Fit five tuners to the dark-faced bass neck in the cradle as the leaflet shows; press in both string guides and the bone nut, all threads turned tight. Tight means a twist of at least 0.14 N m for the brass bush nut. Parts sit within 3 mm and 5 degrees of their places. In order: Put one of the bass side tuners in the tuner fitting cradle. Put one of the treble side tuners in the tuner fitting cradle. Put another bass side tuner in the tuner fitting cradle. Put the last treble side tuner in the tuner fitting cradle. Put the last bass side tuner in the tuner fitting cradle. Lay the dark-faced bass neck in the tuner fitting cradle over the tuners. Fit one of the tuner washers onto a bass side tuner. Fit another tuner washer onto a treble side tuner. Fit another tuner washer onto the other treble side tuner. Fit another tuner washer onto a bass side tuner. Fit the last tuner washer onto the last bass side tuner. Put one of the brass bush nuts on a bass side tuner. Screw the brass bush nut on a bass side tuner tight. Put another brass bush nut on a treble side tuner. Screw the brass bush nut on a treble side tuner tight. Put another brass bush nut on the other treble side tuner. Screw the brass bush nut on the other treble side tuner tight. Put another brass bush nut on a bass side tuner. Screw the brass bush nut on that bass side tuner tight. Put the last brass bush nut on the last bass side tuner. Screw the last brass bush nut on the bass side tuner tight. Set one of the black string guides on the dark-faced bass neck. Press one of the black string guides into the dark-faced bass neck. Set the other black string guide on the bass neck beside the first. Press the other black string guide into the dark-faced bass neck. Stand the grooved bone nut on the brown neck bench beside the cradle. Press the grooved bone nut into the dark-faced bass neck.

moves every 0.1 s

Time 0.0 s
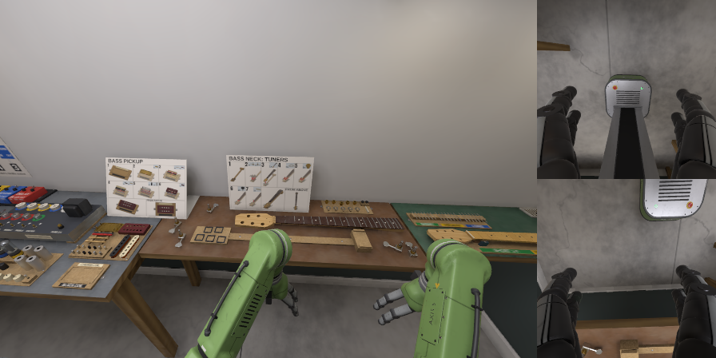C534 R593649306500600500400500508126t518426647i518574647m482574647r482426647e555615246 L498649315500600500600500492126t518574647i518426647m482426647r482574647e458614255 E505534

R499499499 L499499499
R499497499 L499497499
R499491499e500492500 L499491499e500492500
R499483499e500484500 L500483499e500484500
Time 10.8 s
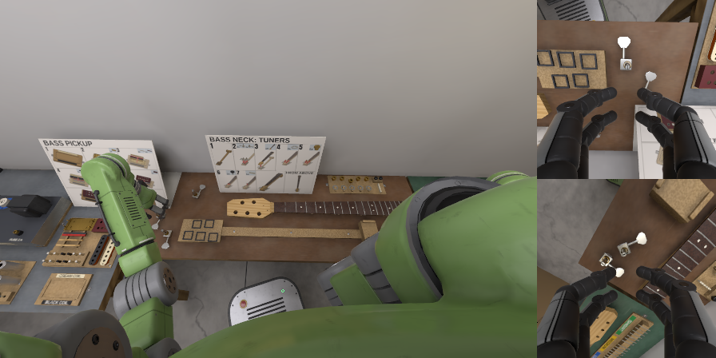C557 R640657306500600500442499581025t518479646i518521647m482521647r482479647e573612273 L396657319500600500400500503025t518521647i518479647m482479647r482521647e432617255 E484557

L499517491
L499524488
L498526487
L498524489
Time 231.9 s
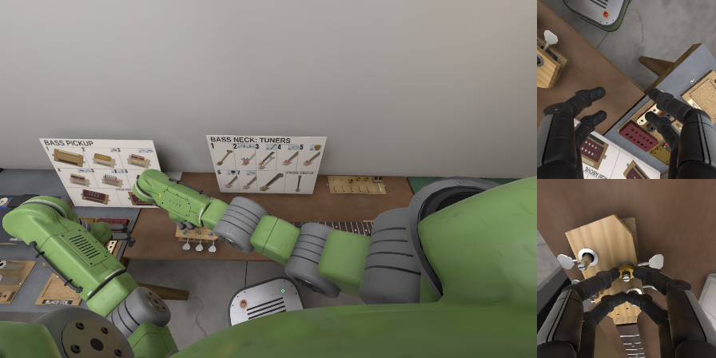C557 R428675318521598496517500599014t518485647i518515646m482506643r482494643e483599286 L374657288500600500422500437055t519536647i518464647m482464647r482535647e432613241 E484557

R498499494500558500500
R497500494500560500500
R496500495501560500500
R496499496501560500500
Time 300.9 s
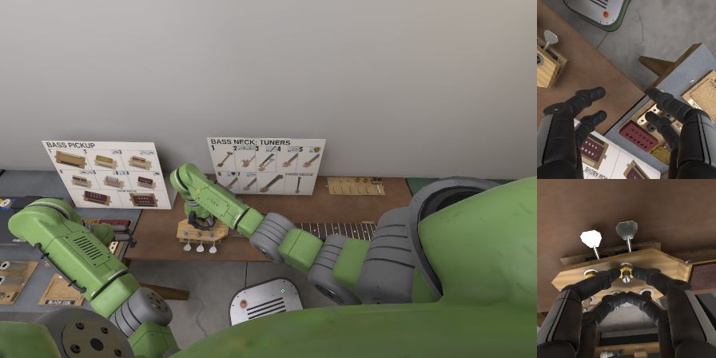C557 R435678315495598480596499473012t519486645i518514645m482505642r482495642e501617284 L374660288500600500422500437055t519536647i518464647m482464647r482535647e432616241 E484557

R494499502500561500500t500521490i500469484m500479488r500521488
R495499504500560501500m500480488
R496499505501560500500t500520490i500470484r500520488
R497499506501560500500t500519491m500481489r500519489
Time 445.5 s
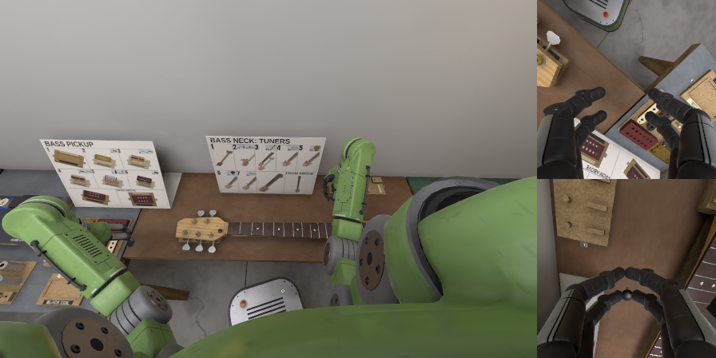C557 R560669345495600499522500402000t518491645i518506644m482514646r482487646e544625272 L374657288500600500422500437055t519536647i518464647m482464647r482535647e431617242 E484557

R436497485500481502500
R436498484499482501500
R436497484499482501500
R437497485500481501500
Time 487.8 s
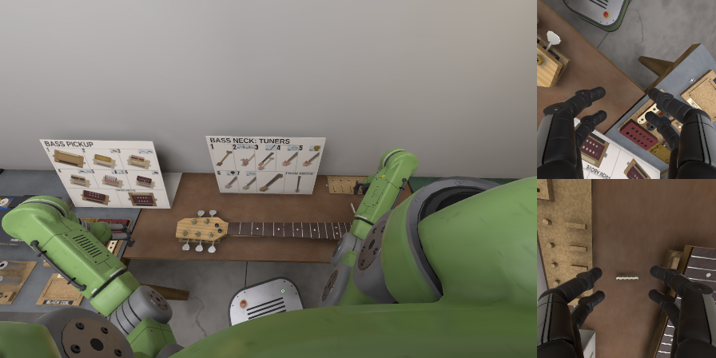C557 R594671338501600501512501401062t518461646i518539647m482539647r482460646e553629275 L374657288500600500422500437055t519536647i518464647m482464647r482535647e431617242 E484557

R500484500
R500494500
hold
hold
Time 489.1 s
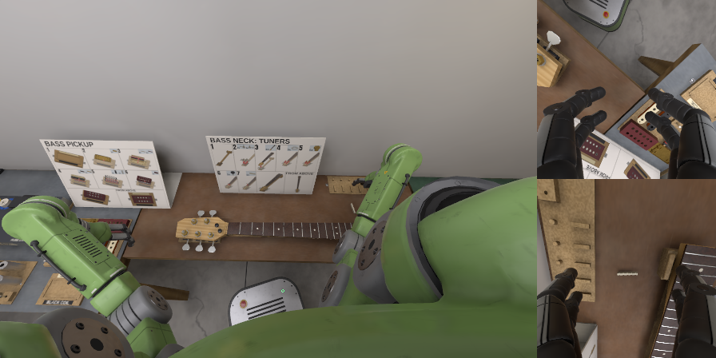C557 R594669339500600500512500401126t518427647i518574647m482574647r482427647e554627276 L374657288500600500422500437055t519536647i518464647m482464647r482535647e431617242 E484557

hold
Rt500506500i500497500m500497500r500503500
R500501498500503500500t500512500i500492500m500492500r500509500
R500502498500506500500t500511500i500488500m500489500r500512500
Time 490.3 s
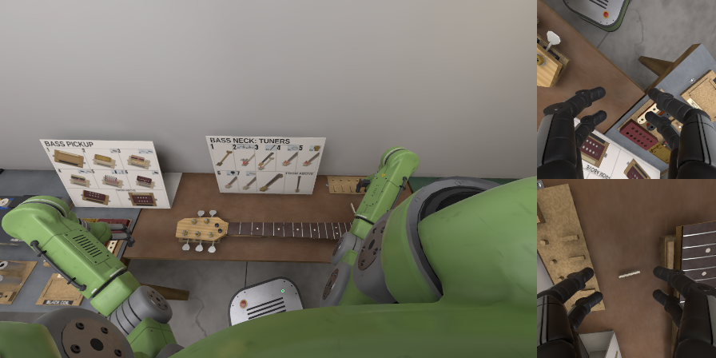C557 R593672338500600500483500401074t518451647i518541643m482543645r482460643e553629276 L374657288500600500422500437055t519536647i518464647m482464647r482535647e431617242 E484557

R498504499500514500500t500508496i500489487m500488485r500511488
R499504498500514500500t500508493i500489492m500489489r500510493
R499503499500514500500t500509489i500490496m500490494r500510497
R499504499500514500500t500512487i500490499m500490498r500511499
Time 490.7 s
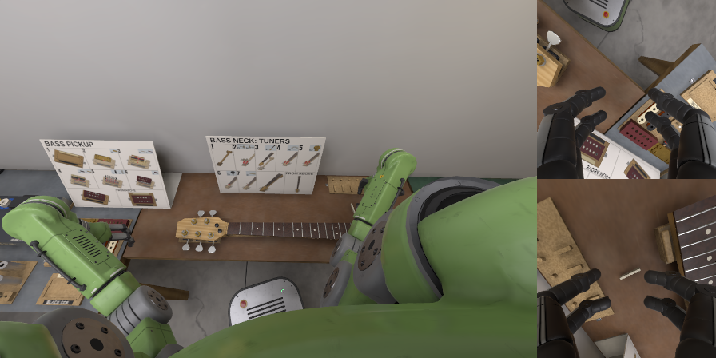C557 R593673338500600500463500407049t518462640i518527631m482529631r482473631e553630275 L374657288500600500422500437055t519536647i518464647m482464647r482535647e431617242 E484557

R498504499500514500500t500511491i500488500m500488500r500512500
R498505498500515500500t500508495i500495500m500489500r500505500
R498504499500515500500t500505499i500495500m500495500r500505500
R498504499500515500500t500505500i500497500m500496500
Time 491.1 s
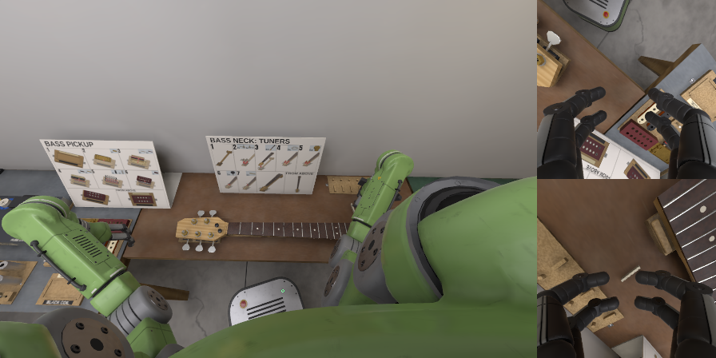C557 R592675338500600500444500417029t518473631i518518631m482517631r482482631e552632275 L374657288500600500422500437055t519536647i518464647m482464647r482535647e431617242 E484557

R499504499500515500500t500506500
R499504499500515500500t500507500
R499504499500515500500t500506500
R498504498500515500500t500506500
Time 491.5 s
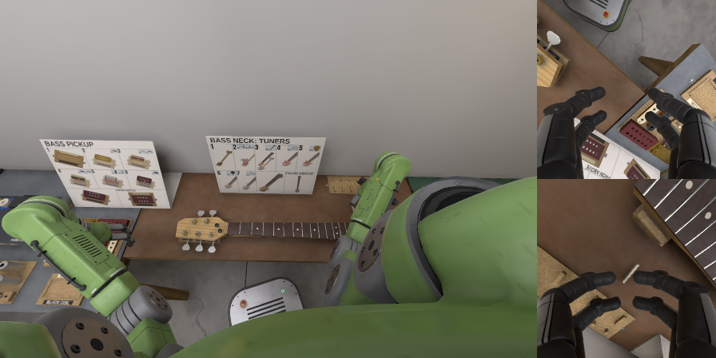C557 R591677338500600500427500432018t518481631i518516631m482515631r482485631e552633275 L374657288500600500422500437055t519536647i518464647m482464647r482535647e431617242 E484557

R498505498500514500500t500501499i500497498m500497498r500503499
R498504499500514500500t500502498i500494497m500495497r500506498
R499504499500515500500t500501500i500499500m500501500r500500501
R499504499501514500500i500502501r500498501
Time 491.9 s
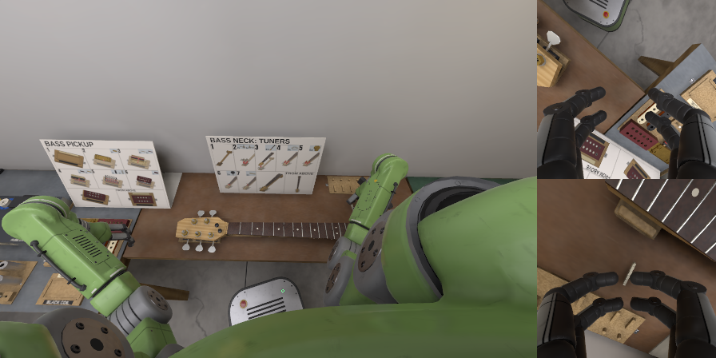C557 R590679338500600499414500449012t518484630i518512629m482512629r482488630e551634274 L374657288500600500422500437055t519536647i518464647m482464647r482535647e431617242 E484557

R499504499501513500500t500501501
R498503499500513500500
R498503499500512500500
R499504499500512500500
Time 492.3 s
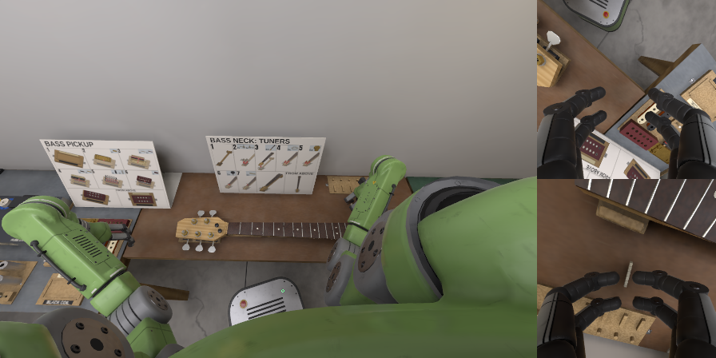C557 R590681338500600500406500466014t518485631i518515630m482515631r482485631e551635273 L374657288500600500422500437055t519536647i518464647m482464647r482535647e431617242 E484557

R499504499500512500500
R499504499500511500500
R499503499500508500500
R499504499500505500500
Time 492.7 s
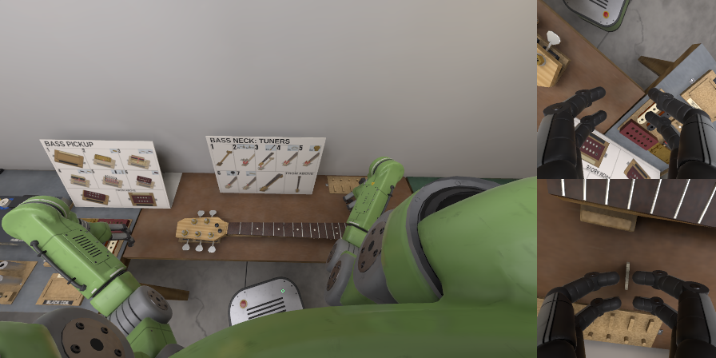C557 R589683338500600500402500482014t518485631i518515630m482515631r482485631e551636273 L374657288500600500422500437055t519536647i518464647m482464647r482535647e431617242 E484557

R500505499500504500500
R500505499500504500500
R500505499500504500500
R499505498500503500500
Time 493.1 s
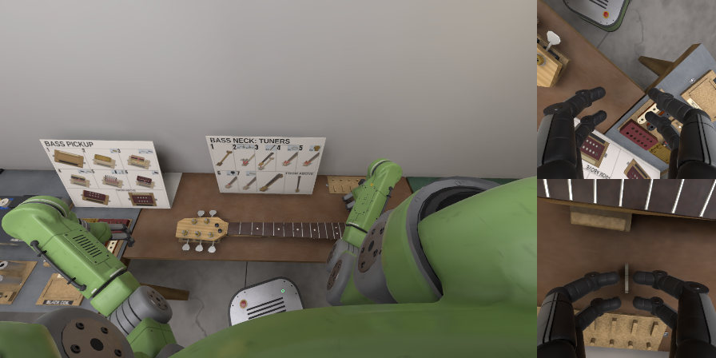C557 R589685338500600499401500487014t518485631i518515630m482515631r482485631e550636273 L374657288500600500422500437055t519536647i518464647m482464647r482535647e431617242 E484557

hold
R500500499
hold
hold
R500502498
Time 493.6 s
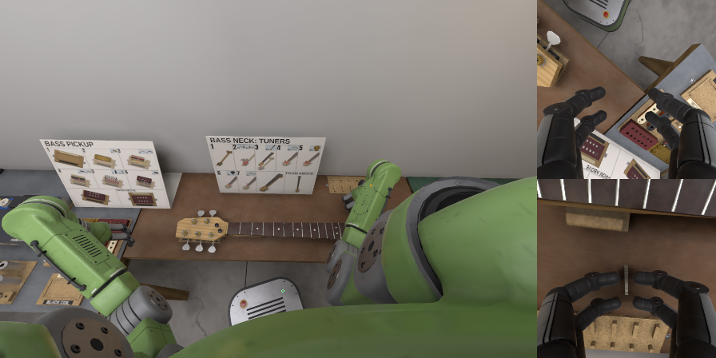C557 R589686338500600499401500489014t518485631i518515630m482515631r482485631e550637273 L374657288500600500422500437055t519536647i518464647m482464647r482535647e431617242 E484557

R500505498501501500500
R500507498
R500507499
R501506499
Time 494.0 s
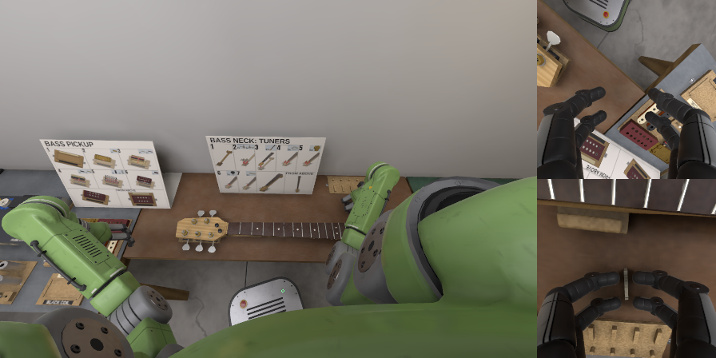C557 R589689337500600500401500490014t518485631i518515630m482515631r482485631e550637272 L374657288500600500422500437055t519536647i518464647m482464647r482535647e431617242 E484557

R500505499
R500503499
R500502499
hold
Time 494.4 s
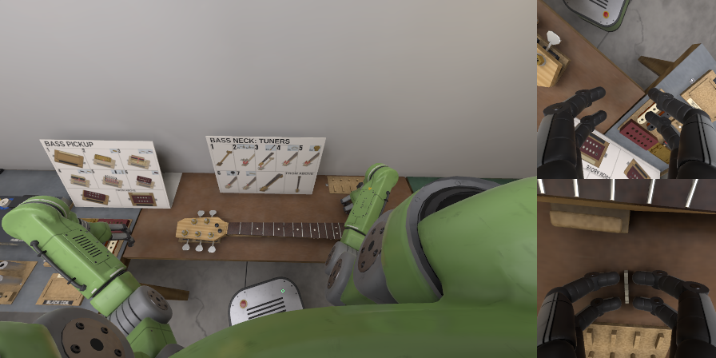C557 R589691337500600500401500490014t518485631i518515630m482515631r482485631e550637272 L374657288500600500422500437055t519536647i518464647m482464647r482535647e431617242 E484557

hold
Rt500504500i500498500m500497500r500503500
Rt500506500i500495500m500495500r500505500
Rm500495500r500505500
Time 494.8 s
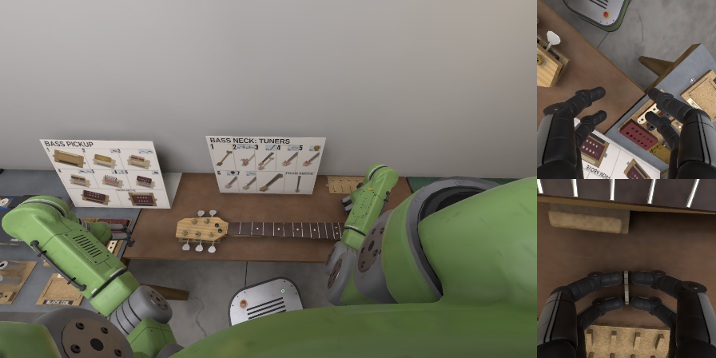C557 R589691337500600500401500490007t518489631i518512630m482512631r482488631e550637272 L374657288500600500422500437055t519536647i518464647m482464647r482535647e431617242 E484557

Rt500504500i500495500m500495500r500505500
Rt500503500i500495500m500495500r500505500
Rt500503500i500495500m500495500r500505500
Rt500499499i500499499m500499499r500501499
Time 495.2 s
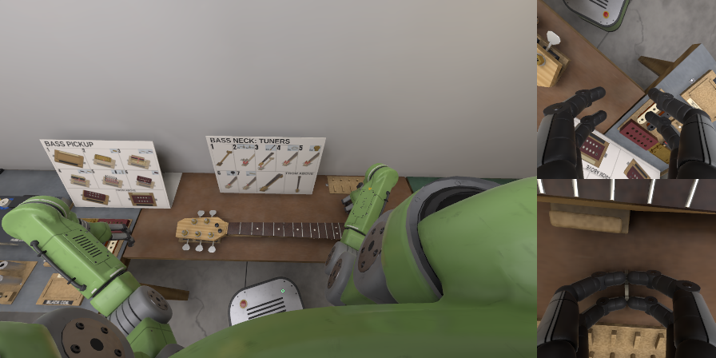C557 R589691338500600500401500490000t518492631i518509631m482508631r482492631e550637272 L374657288500600500422500437055t519536647i518464647m482464647r482535647e431617242 E484557

Rt500501498i500497497m500496497r500504497
Rt500502497i500496496m500495496r500505496
Rt500503498i500496498
Rt500502499i500497499
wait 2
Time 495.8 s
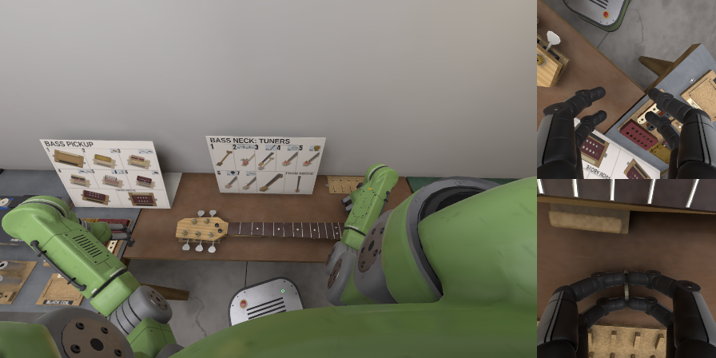C557 R589691337500600500401500490000t518492630i518508630m482508630r482492630e550637272 L374657288500600500422500437055t519536647i518464647m482464647r482535647e431617242 E484557

R500490499
R499481499
R496477499
R491479499
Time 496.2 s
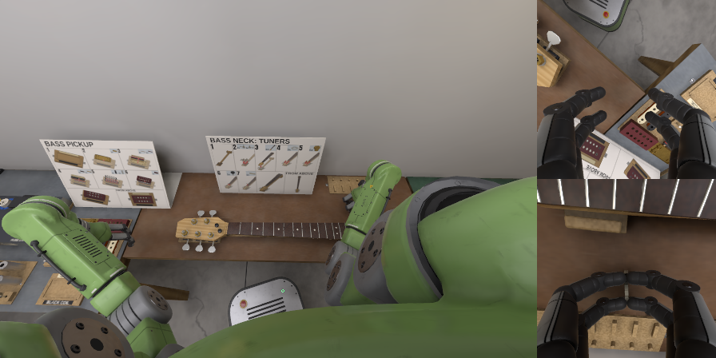C557 R589686337500600500401500490000t518492630i518508630m482508630r482492630e550637272 L374657288500600500422500437055t519536647i518464647m482464647r482535647e431617242 E484557

R482482501
R470486501
R455491502499501500500
R444494503499502500500
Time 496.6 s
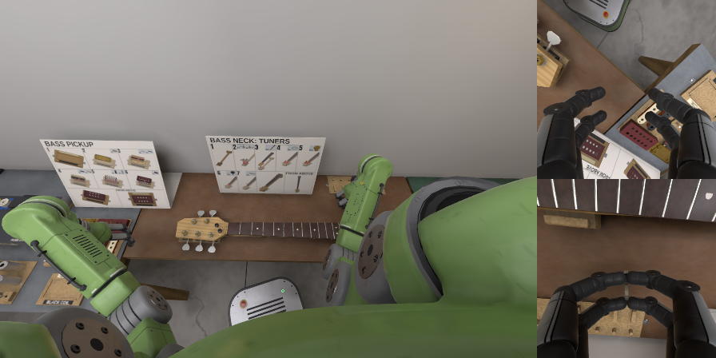C557 R579679338500600500401500490000t518492630i518508630m482508630r482492630e546636270 L374657288500600500422500437055t519536647i518464647m482464647r482535647e430617242 E484557

R438494503500502500500
R436494503500502501500
R436494502
R436494500500502502500t500501500
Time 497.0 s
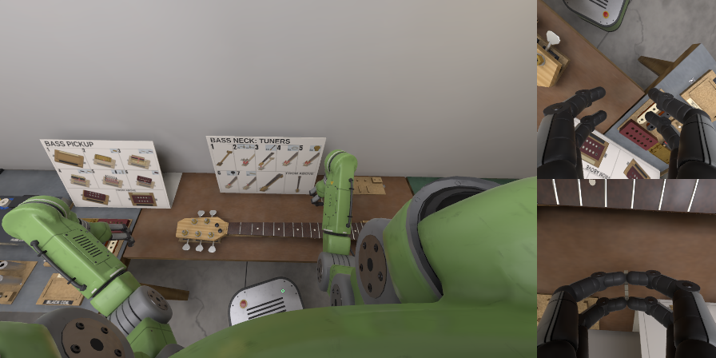C557 R553676340501600500400501493000t518492630i518508630m482508630r482492630e542637267 L374657288500600500422500437055t519536647i518464647m482464647r482535647e431617242 E484557

R436494497
R437494494500502501500
R437494490500502501500e493497502
R437494487
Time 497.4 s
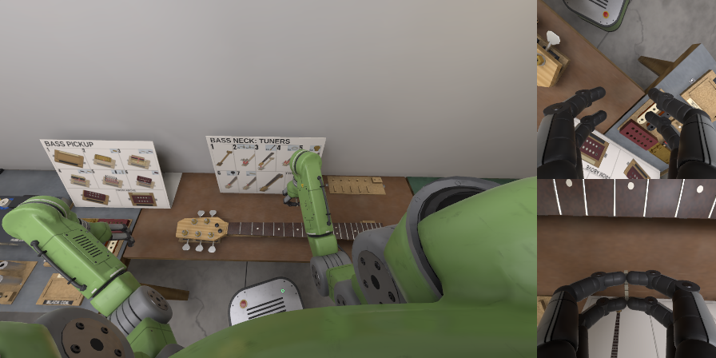C557 R522674338501600500400501496000t518492630i518508630m482508630r482492630e539637267 L374657288500600500422500437055t519536647i518464647m482464647r482535647e431618242 E484557

R437494484500502502500
R438494481
R440493478500502501500i500497498
R441494475500502501500
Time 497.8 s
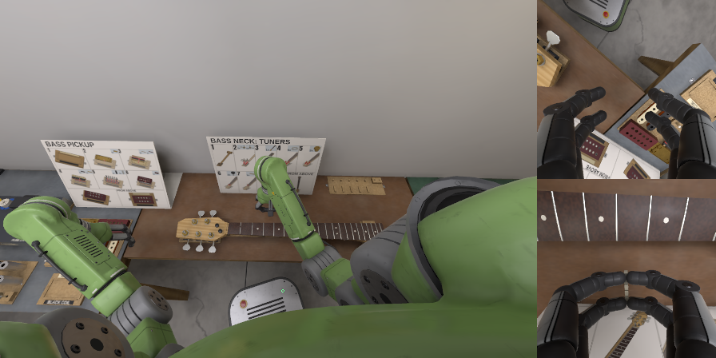C557 R496672330501600500400501498000t518492630i518508630m482508630r482492630e534636269 L374657288500600500422500437055t519536647i518464647m482464647r482535647e431618242 E484557

R441494473
R442494472500502502500
R444493473
R448495474499501501500
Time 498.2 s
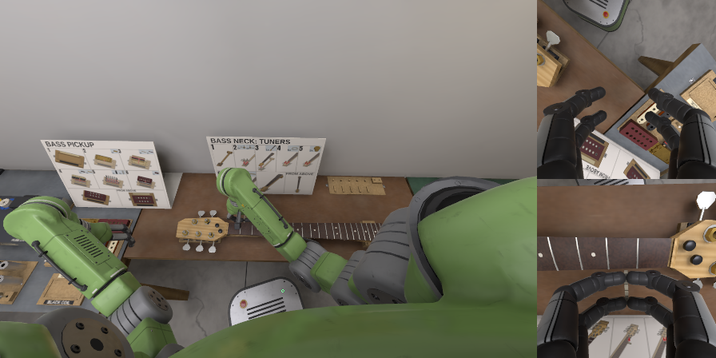C557 R471670319501600501400501501000t518492630i518508630m482508630r482492630e525635271 L374657288500600500422500437055t519536647i518464647m482464647r482535647e431618242 E484557

R458501479499501501500
R470509485
R483515491
R494518496
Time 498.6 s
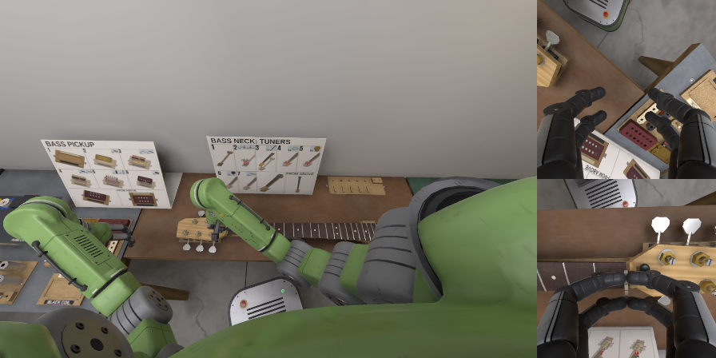C557 R458673312501600501400501502000t518492630i518508630m482508630r482492630e519636272 L374657288500600500422500437055t519536647i518464647m482464647r482535647e432618242 E484557

R499512499500501501500
hold
R501499500500500501500
Re504492498
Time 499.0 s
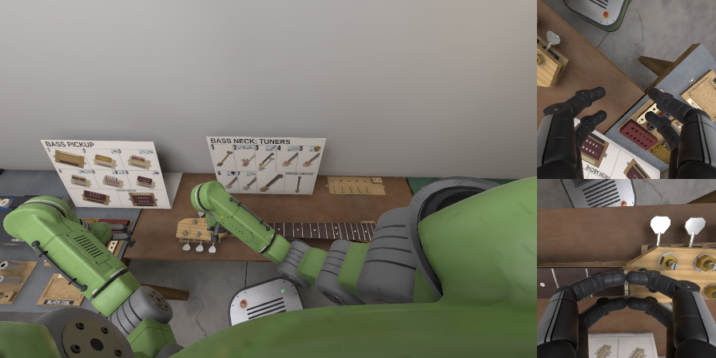C557 R457676312500600500400500503000t518492630i518508630m482508630r482492630e519636272 L374657288500600500422500437055t519536647i518464647m482464647r482535647e431618242 E484557

R502500499
hold
hold
R501501499
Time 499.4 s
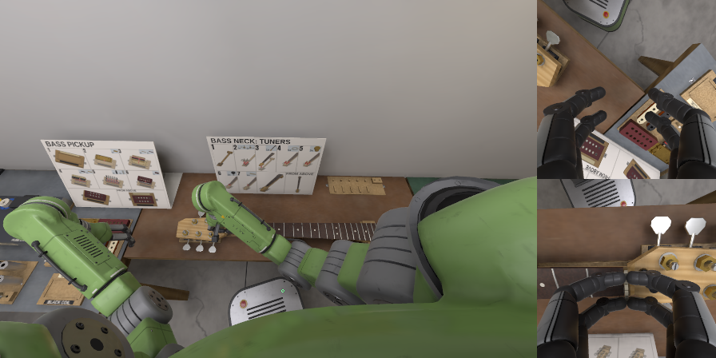C557 R457676312500600500400500502000t518492630i518508630m482508630r482492630e519636272 L374657288500600500422500437055t519536647i518464647m482464647r482535647e431618242 E484557

R501503499
R501503499
R502503500
hold
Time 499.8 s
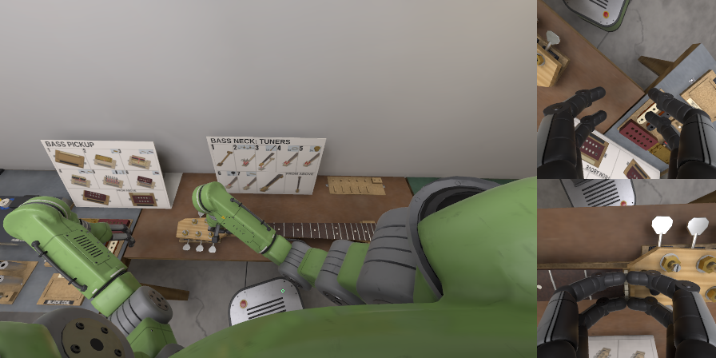C557 R457678312500600500400500502000t518492630i518508630m482508630r482492630e519637271 L374657288500600500422500437055t519536647i518464647m482464647r482535647e431618242 E484557

R502501499
R502502499i500496498
hold
R501502499
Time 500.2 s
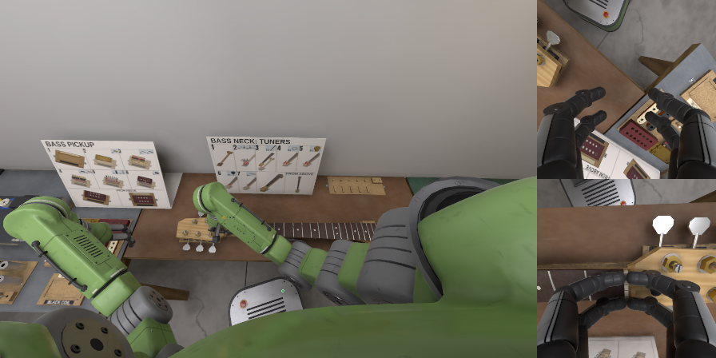C557 R457678312500600500400500502000t518492630i518508630m482508630r482492631e520637271 L374657288500600500422500437055t519536647i518464647m482464647r482535647e431618242 E484557

hold
hold
R501503499
R501505499
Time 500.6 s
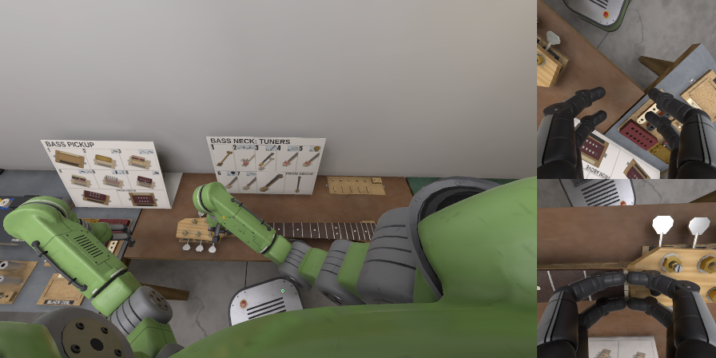C557 R457678312500600500400500503000t518492630i518508629m482508630r482492630e519637272 L374657288500600500422500437055t519536647i518464647m482464647r482535647e431618242 E484557

R502506499
R502508499
R502509499
R502510499t500503500
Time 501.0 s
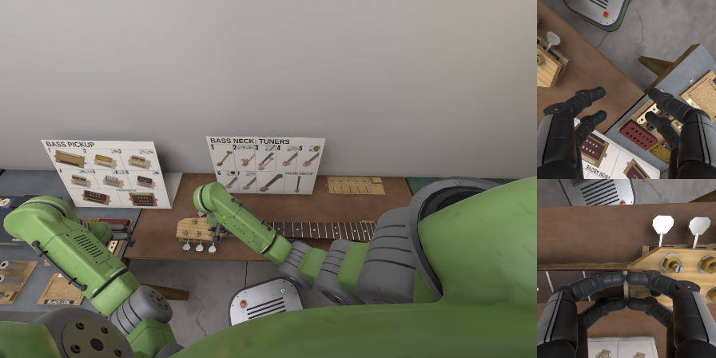C557 R456679312499600500400499502000t518491629i518507629m482508629r482491630e519637272 L374657289500600500422500437055t519536647i518464647m482464647r482535647e431618243 E484557

R502510499
hold
R502504499
R502501499
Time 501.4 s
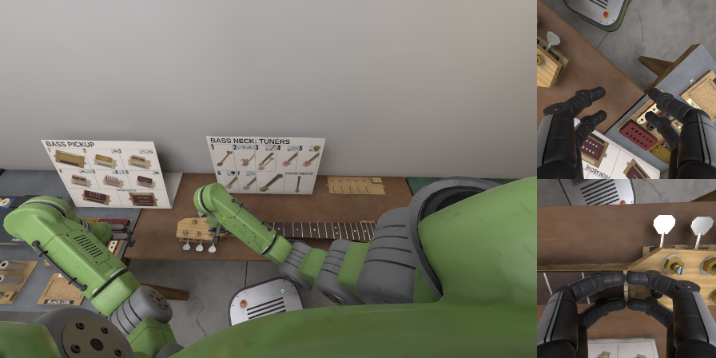C557 R457680312499600500400499502000t518492630i518507629m482508629r482491630e519637272 L374657289500600500422500437055t519536647i518464647m482464647r482535647e431618243 E484557

R501499499
R501498499
hold
hold
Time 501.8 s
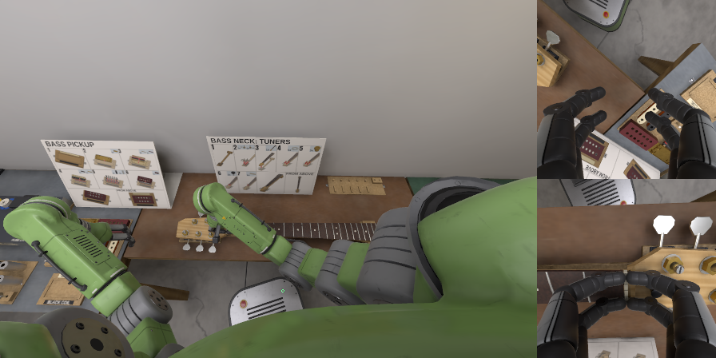C557 R457679312500600500400500502000t518492630i518507630m482508630r482492630e520637271 L374657288500600500422500437055t519536647i518464647m482464647r482535647e431618242 E484557

hold
hold
hold
R501501500
